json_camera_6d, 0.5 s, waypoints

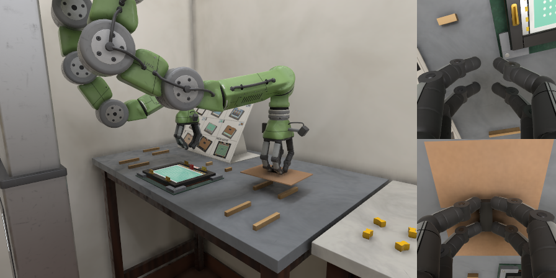R 206 88 811, 2 98 19, -71 15 -69, 9, tips 18 -13 145, 18 12 144, -18 12 145, -18 -13 145. L -83 26 1114, 2 98 19, -90 10 -42, 14, tips 18 15 147, 18 -15 147, -18 -15 147, -18 15 146. Base. Camera 1167, -2 -98 -19
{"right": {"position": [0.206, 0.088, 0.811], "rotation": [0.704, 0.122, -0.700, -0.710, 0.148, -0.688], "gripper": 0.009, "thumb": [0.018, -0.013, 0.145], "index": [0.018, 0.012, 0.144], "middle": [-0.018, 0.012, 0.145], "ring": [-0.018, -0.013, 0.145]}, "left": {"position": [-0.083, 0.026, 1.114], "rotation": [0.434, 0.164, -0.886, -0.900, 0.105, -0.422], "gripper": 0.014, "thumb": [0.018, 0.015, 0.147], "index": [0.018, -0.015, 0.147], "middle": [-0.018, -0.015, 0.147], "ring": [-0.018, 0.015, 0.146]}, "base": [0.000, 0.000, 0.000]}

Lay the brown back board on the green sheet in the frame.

{"right": {"position": [0.030, 0.072, 0.889], "rotation": [0.680, 0.127, -0.722, -0.733, 0.147, -0.664], "gripper": 0.000, "thumb": [0.018, 0.010, 0.132], "index": [0.018, -0.021, 0.124], "middle": [-0.018, -0.021, 0.124], "ring": [-0.018, 0.021, 0.124]}, "left": {"position": [-0.083, 0.025, 1.115], "rotation": [0.434, 0.164, -0.886, -0.900, 0.105, -0.422], "gripper": 0.015, "thumb": [0.018, 0.015, 0.147], "index": [0.018, -0.014, 0.147], "middle": [-0.018, -0.015, 0.146], "ring": [-0.018, 0.015, 0.146]}, "base": [0.000, 0.000, 0.000]}
